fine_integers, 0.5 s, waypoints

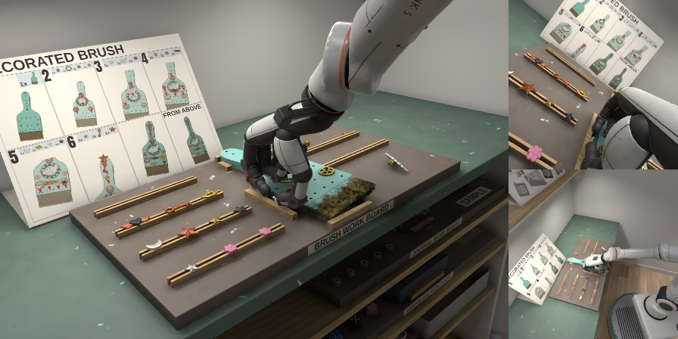R 489 -308 833, 3 -2 -100, 92 -39 3, 9, tips 24 45 155, 25 88 156, 9 62 106, -14 57 94, -30 56 85. Base. Camera 183 320 1205, 44 -80 -41, -89 -46 -4
48922,-30809,83251,25909,17212,232,891,2415,4471,15504,2487,8771,15647,878,6214,10560,-1382,5726,9360,-2996,5567,8479,0,0,0

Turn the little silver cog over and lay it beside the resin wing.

51762,-31898,83144,25896,17172,206,758,2520,4526,15478,2477,8709,15632,829,6174,10528,-1385,5678,9339,-2966,5571,8490,-2,38,-1
